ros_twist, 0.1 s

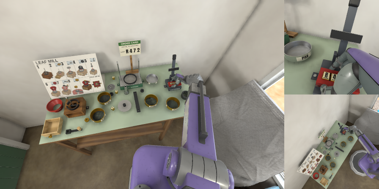R 675 -25 55, -3 46 -89, 100 7 0, 20, tips 17 16 122, 16 71 123, 7 32 71, -8 29 65, -17 31 57. Base. Camera 26 176 842, 55 4 -83, 7 -100 0

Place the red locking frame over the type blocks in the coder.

twist: {linear: {x: 0.004, y: 0.003, z: 0.003}, angular: {x: 0.00, y: 0.00, z: 0.00}}
gripper: {position: 0.021}
thumb: {thumb_x: -0.004, thumb_y: -0.017, thumb_z: 0.001}
index: {index_x: 0.000, index_y: 0.000, index_z: 0.000}
middle: {middle_x: 0.000, middle_y: 0.000, middle_z: 0.000}
ring: {ring_x: 0.000, ring_y: 0.000, ring_z: 0.000}
little: {little_x: 0.000, little_y: 0.000, little_z: 0.000}
cmd_vel: {linear: {x: 0.000, y: 0.000}, angular: {z: 0.00}}
